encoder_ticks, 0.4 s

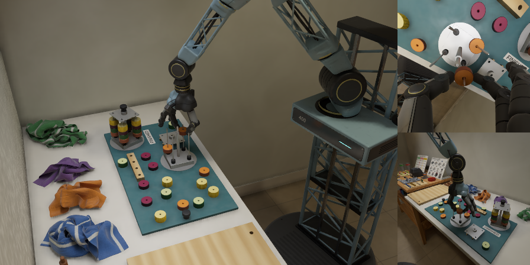R joints 28 33 -16 116 15 32 19, 497 -389 144, 0 -2 -100, 30 -95 2, 36, tips 0 -30 176, 30 95 176, 0 29 178, -30 95 176. Torso joints 572. Camera 1274 897 1104, -46 -70 -55, -83 55 0
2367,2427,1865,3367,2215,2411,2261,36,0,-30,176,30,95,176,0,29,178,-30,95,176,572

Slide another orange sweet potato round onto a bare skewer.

2396,2499,1900,3370,2245,2333,2235,33,0,-30,176,30,95,176,0,28,178,-30,94,177,572
